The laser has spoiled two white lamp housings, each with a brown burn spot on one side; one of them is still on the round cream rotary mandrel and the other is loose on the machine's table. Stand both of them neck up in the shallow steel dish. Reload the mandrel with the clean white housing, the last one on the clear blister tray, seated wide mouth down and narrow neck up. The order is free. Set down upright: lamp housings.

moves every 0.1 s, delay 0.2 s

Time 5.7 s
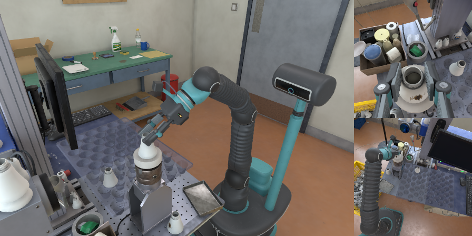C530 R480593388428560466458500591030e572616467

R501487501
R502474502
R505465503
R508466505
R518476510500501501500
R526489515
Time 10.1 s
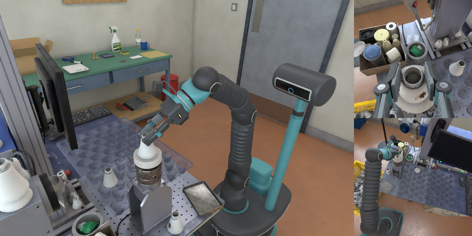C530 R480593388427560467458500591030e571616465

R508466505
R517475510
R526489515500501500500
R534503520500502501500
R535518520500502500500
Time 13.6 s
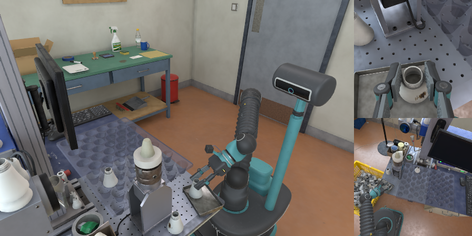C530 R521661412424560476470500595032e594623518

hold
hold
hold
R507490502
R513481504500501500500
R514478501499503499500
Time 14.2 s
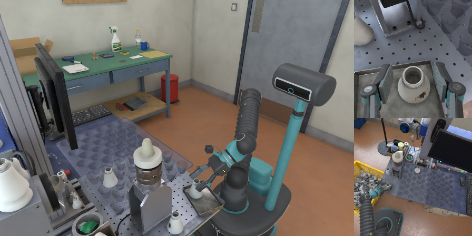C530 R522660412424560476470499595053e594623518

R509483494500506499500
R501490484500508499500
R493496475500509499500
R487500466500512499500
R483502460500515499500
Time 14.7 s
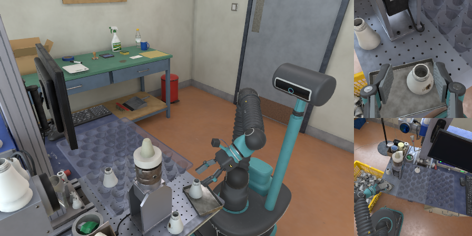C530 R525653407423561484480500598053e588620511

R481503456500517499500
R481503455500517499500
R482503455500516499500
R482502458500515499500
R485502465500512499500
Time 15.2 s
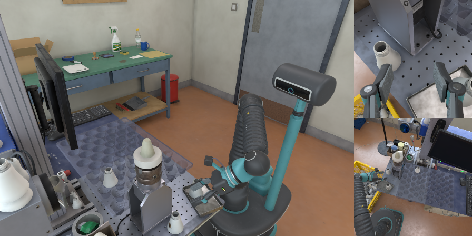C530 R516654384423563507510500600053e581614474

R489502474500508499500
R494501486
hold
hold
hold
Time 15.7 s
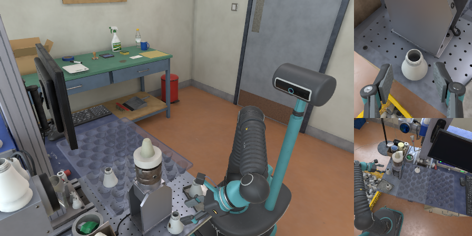C530 R511655373426565517522500597053e577617457

hold
R494505502
R487511504
R482515506
R482515506
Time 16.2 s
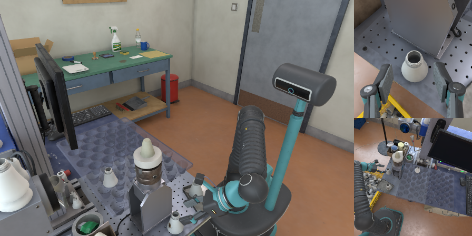C530 R508657374425564517522500598053e576617457

R485512504
R490509502
R495505501
hold
hold
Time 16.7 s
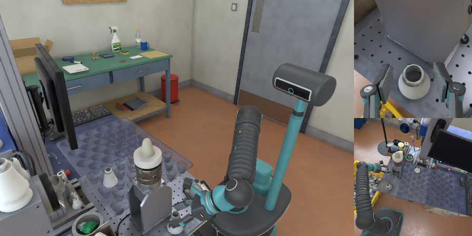C530 R502662375426565517522500598053e575617457

R500499500500500500471
hold
R500500501
hold
hold
hold
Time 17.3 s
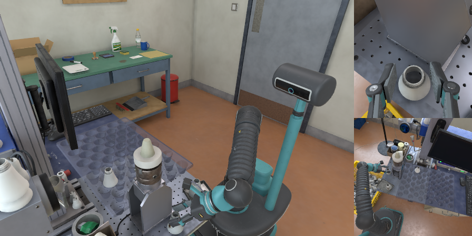C530 R502662375425565517522500598032e575617457

hold
hold
R503490499500499500490
R507480499500498500500
R512477503500496500500
R515483508500494500500
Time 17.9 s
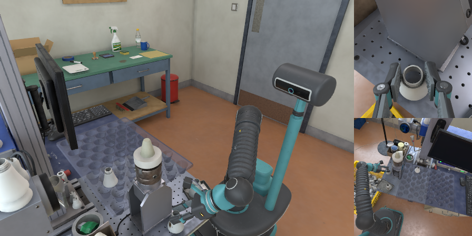C530 R503658375425564516521500598031e575617458

R520489516500491500500
R526494522500489500500
R532497528500486500500
R536500531500484500500
R537503532500483499500
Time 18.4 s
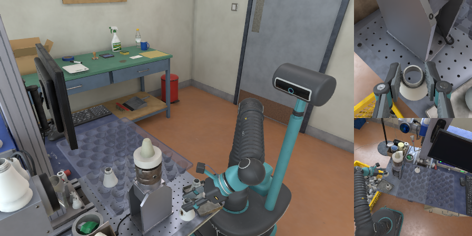C530 R515653384423564503503500600031e582614477

R536505530500484499500
R530506525500488499500
R522506519500492499500
R511504510
R504501504
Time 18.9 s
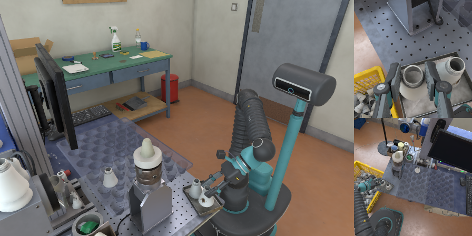C530 R531655398425564483478500598031e585618504

R500500500
hold
hold
R500505500
R500511500
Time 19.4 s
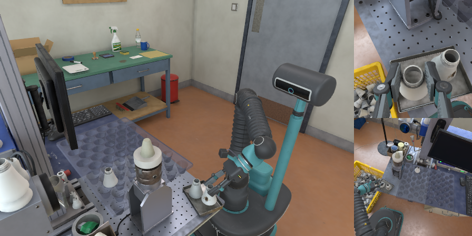C530 R532656399425564483478500598031e584618505

R500513500
R500511500
R500507500
R500504500500500500523
R500502500
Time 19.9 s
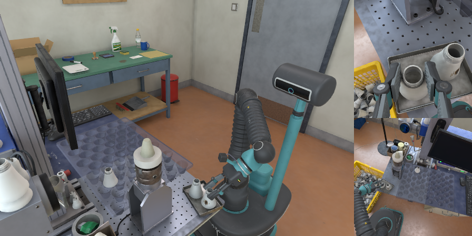C530 R532661399425564483478500598031e584618505

hold
hold
hold
hold
hold
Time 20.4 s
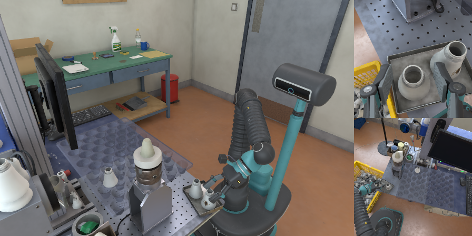C530 R532662399425564483478500598054e584618505

hold
R507489502
R513479504
R511476507
R502480510
R488485515
R474490519500499501500
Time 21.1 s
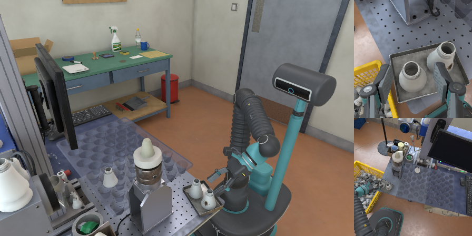C530 R536653402425564483478500598054e583619508

R462494524
R457494528
R453494527500500501500
R451494525
R449495522500500502500
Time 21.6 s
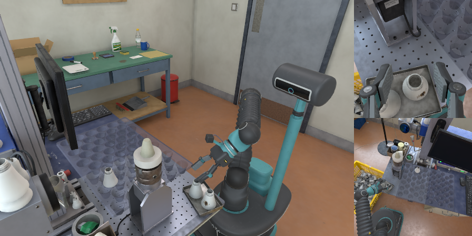C530 R517649414425564482477500597054e596621514

R448494519
R447495514500500502500
R446495510
R445495506499500502500
R444496501
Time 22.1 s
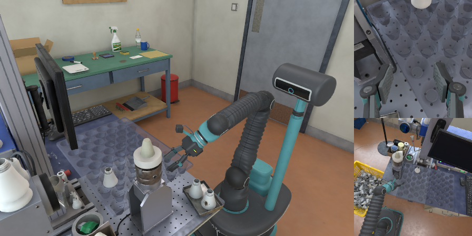C530 R490646423424563482476500597054e604619499

R444497497
R445497493500499502500
R447497490
R450498487
R458499488
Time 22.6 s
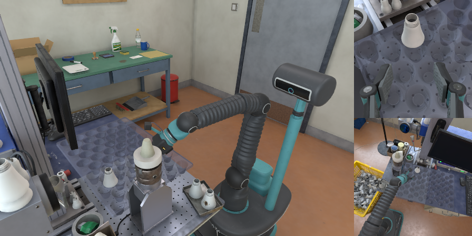C530 R461644421423561480475500597054e588615482

R468499491
R483499494
R494500497
hold
hold
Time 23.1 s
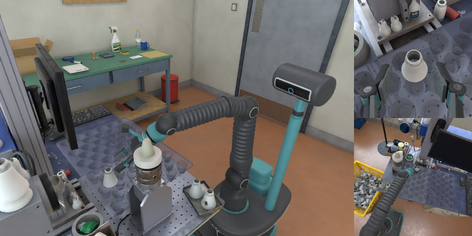C530 R448643417423561481475500597054e576615475

R493505499
R486511498
R481515496
R481514496
R485512497
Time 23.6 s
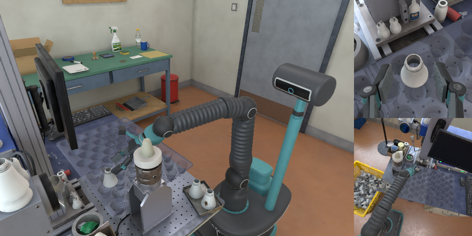C530 R443647416423560480475500597054e572615473

R489508498
R495503498
R498502499
hold
R500500500500500500470
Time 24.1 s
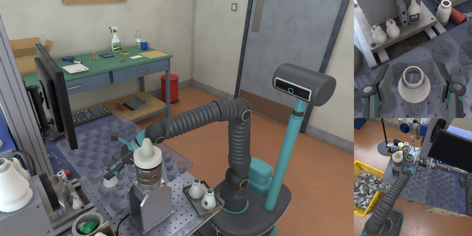C530 R438651415423560480475500597054e568616471

hold
hold
hold
hold
hold
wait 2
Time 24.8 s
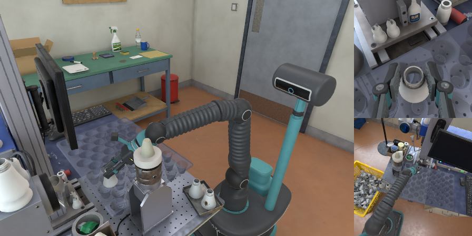C530 R438651414423560480475500597030e568616471

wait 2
R504489501500500500490
R508477501
R514464500500499500500
R517459497500498500500
R521453496500497500500
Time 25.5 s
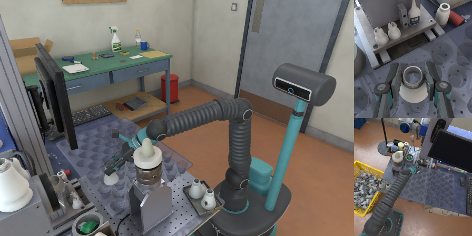C530 R440645415423560480475500597030e570615472

R522453494500497500500
R523452494500497500500
R524452493500497500500
R523452494500496500500
R523453493500496500500
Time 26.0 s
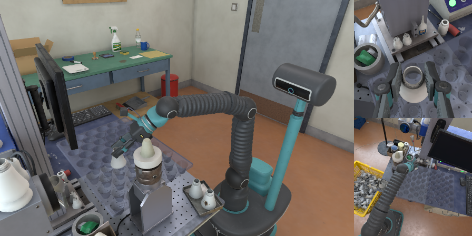C530 R452620412424560477471500596030e574615474

R523453493500497500500
R523453493500497500500
R523453493500496500500
R522454491500496500500
R523460485499497500500
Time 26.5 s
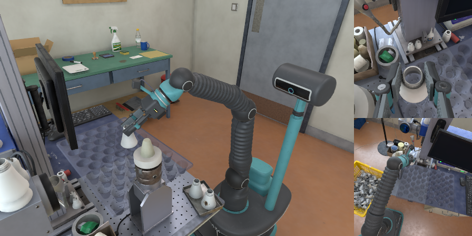C530 R464595409426561472465500594030e571615471

R522469478500497501500
R521481468500498501500
R519491462500498500500
R515498464
R511501472500498500500
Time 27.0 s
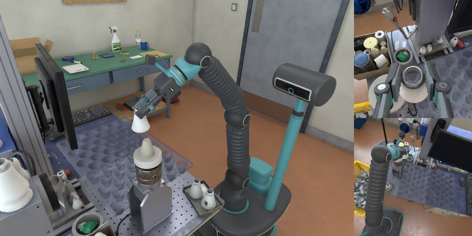C530 R476579398427560468460500592030e562618458

R506501484
R502500495
hold
hold
R500500500
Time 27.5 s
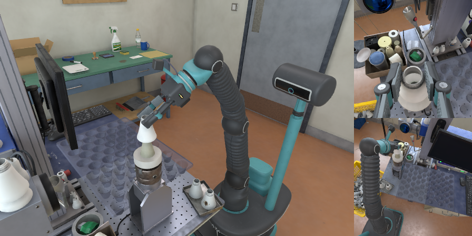C530 R480579388427560467458499591030e560620453

R500502500
R500508500
R500516500
R500523500
R500526500
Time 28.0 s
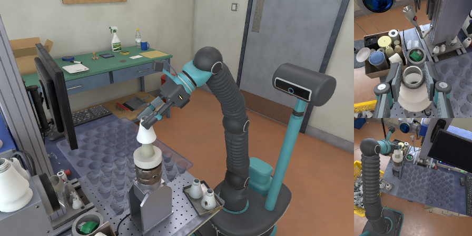C530 R480581388427560467458499591030e564618457

R501523501
R501517501
R500510500
R500506500
hold
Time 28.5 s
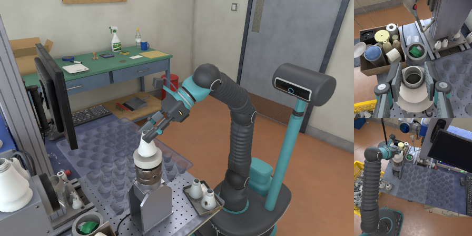C530 R480592388427560467458499591030e572616466

hold
hold
R499501500500500500524
hold
hold
hold
